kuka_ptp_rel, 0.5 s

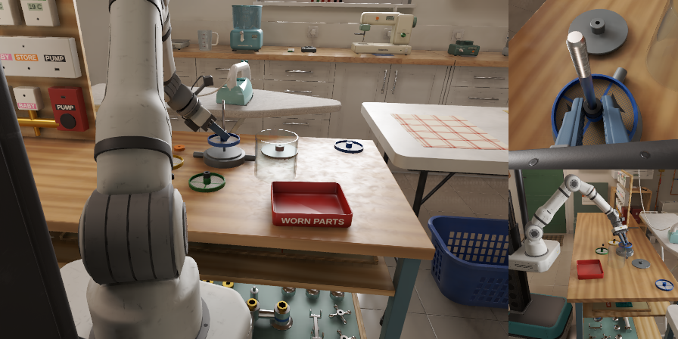R joints -27 37 97 -62 51 -62, 669 142 82, 49 -52 -70, -73 -68 -1, 19. Torso joints 405. Base. Camera -239 -246 431, 86 28 -43, 31 -95 2

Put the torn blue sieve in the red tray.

PTP_REL {A1 -0.02, A2 -6.11, A3 -3.30, A4 5.85, A5 4.97, A6 -9.90}
GRIP(0.0)
